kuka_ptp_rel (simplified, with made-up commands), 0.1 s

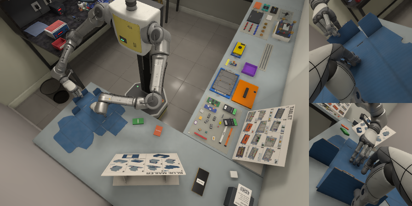R joints 25 49 -33 101 100 -56 -58, 562 -195 55, 5 33 -94, 14 93 33, 23, tips 15 24 122, 17 80 124, 7 47 81, -11 43 71. L joints 46 33 -62 96 76 -54 -35, 564 7 16, 2 -4 -100, 5 100 -3, 104, tips 9 11 132, 25 -112 135, 7 -113 135, -11 -113 131. Torso joints 809. Base. Camera 754 657 1092, -40 -28 -87, -57 82 0

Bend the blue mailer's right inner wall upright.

R: PTP_REL {A1 -0.58, A2 -0.32, A3 1.78, A4 -2.75, A5 3.39, A6 -2.32, A7 -4.47}
R: GRIP(25.6)
L: GRIP(103.5)
